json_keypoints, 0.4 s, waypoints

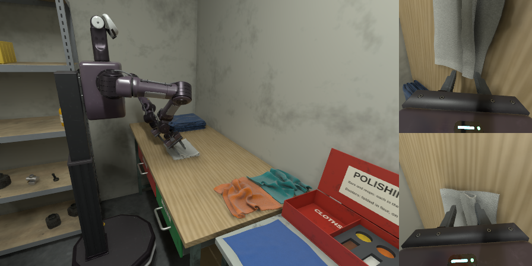R 458 -49 870, 55 0 -83, -83 0 -55, 44. L 434 177 870, 55 0 -83, -83 0 -55, 44. Base. Camera -4 -1195 1441, 43 83 -34, 89 -45 3
{"right": {"points": [391.8, -49.1, 969.8, 484.6, -49.4, 887.2, 431.2, -49.4, 852.0]}, "left": {"points": [368.1, 177.4, 969.6, 408.0, 177.1, 852.0, 460.9, 176.9, 887.2]}, "base": [0.0, 0.0, 0.000]}

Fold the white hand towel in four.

{"right": {"points": [381.4, -50.5, 989.1, 468.7, -50.7, 900.8, 413.1, -50.7, 869.0]}, "left": {"points": [360.3, 178.1, 989.4, 391.8, 177.5, 869.4, 447.1, 177.4, 900.7]}, "base": [0.0, -0.2, 0.000]}
